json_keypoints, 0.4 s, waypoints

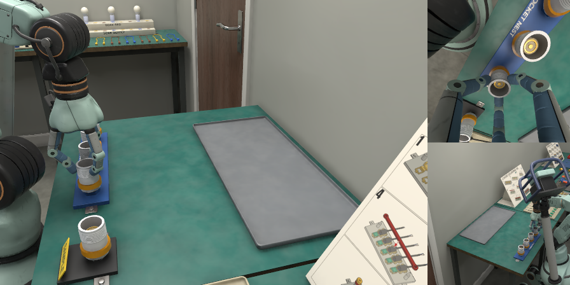R 148 -36 76, 0 0 -100, 100 10 0, 34, tips 0 -24 146, 23 13 146, -21 13 146. Base. Camera 237 -691 444, 23 86 -46, 97 -26 0
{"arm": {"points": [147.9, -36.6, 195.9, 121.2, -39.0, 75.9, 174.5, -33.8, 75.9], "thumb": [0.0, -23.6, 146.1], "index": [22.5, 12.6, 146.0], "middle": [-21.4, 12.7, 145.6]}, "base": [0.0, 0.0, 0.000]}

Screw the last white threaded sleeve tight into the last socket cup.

{"arm": {"points": [148.6, -34.8, 194.9, 135.8, -20.2, 75.0, 161.5, -48.9, 74.9], "thumb": [0.0, -13.1, 142.3], "index": [7.3, 4.7, 139.6], "middle": [-9.0, 4.8, 140.2]}, "base": [-0.1, 0.1, 0.000]}
